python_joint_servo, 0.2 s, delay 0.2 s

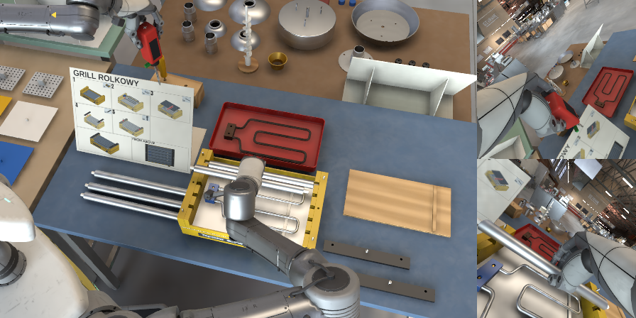R joints 77 54 -101 120 9 -49 96, 630 -60 165, 23 12 -96, 86 44 26, 19, tips 16 32 134, 25 67 135, 7 67 135, -12 67 131. L joints 111 83 -90 116 85 -69 60, 643 298 479, 0 0 -100, -100 0 0, 36, tips 14 -24 134, 26 -75 135, 7 -76 135, -11 -47 60. Torso joints 758. Base. Camera 148 -504 1280, 38 39 -84, 66 -75 -4
right.servo_j([1.340, 0.948, -1.763, 2.094, 0.165, -0.857, 1.683])
right.gripper.move(0.019)
right.move_thumb(0.016, 0.032, 0.134)
right.move_index(0.025, 0.067, 0.135)
right.move_middle(0.007, 0.067, 0.135)
right.move_ring(-0.012, 0.067, 0.131)
left.servo_j([1.940, 1.442, -1.565, 2.026, 1.488, -1.202, 1.051])
left.gripper.move(0.036)
left.move_thumb(0.014, -0.024, 0.134)
left.move_index(0.026, -0.075, 0.135)
left.move_middle(0.007, -0.076, 0.135)
left.move_ring(-0.011, -0.047, 0.060)
torso.move(0.758)
base.move(0.000, 0.000, 0.000)

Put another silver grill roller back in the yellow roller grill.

right.servo_j([1.289, 0.958, -1.746, 2.010, 0.123, -0.772, 1.669])
right.gripper.move(0.004)
right.move_thumb(0.016, 0.058, 0.124)
right.move_index(0.023, 0.053, 0.130)
right.move_middle(0.006, 0.060, 0.132)
right.move_ring(-0.012, 0.063, 0.130)
left.servo_j([1.939, 1.444, -1.566, 2.031, 1.486, -1.201, 1.053])
left.gripper.move(0.021)
left.move_thumb(0.020, -0.061, 0.121)
left.move_index(0.023, -0.058, 0.130)
left.move_middle(0.006, -0.057, 0.127)
left.move_ring(-0.011, -0.046, 0.060)
torso.move(0.760)
